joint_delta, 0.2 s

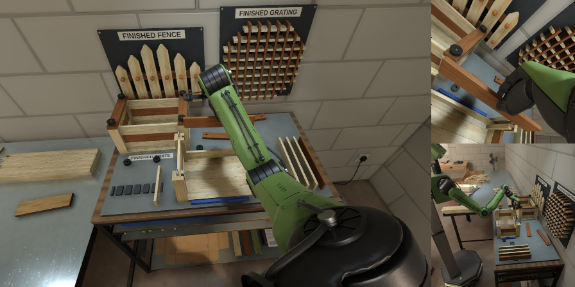R joints 36 26 96 -104 20, 577 -386 1104, -12 -12 -99, 83 -56 -3, 5, tips 15 38 124, 23 57 125, 6 58 125, -10 42 56. Torso joints 820. Base. Head -35 47. Camera 115 -46 1575, 56 -39 -73, -58 -82 0

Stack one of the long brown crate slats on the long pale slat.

R472486498556486495t502512496i499493497m500494497r500500500 B500500500
